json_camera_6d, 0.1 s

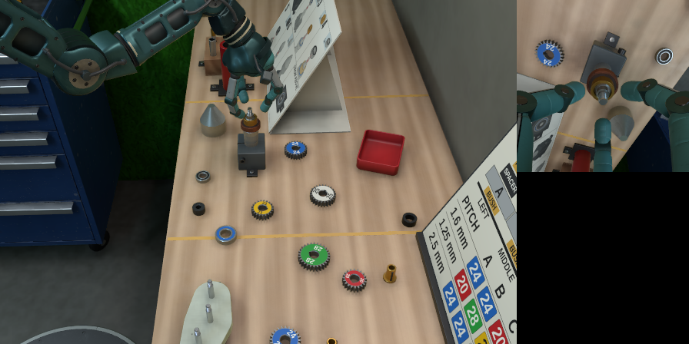R -18 -139 1178, 2 73 68, -99 -7 11, 42, tips 0 -29 152, 25 15 152, -25 15 152. Base. Camera 858, -3 -73 -68
{"arm": {"position": [-0.018, -0.139, 1.178], "rotation": [-0.128, 0.675, -0.727, -0.992, -0.072, 0.107], "gripper": 0.042, "thumb": [0.000, -0.029, 0.152], "index": [0.025, 0.015, 0.152], "middle": [-0.025, 0.015, 0.152]}, "base": [0.000, 0.000, 0.000]}

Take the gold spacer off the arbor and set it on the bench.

{"arm": {"position": [-0.017, -0.121, 1.194], "rotation": [-0.128, 0.678, -0.723, -0.991, -0.068, 0.111], "gripper": 0.043, "thumb": [0.000, -0.029, 0.152], "index": [0.026, 0.015, 0.152], "middle": [-0.026, 0.014, 0.152]}, "base": [0.000, 0.000, 0.000]}
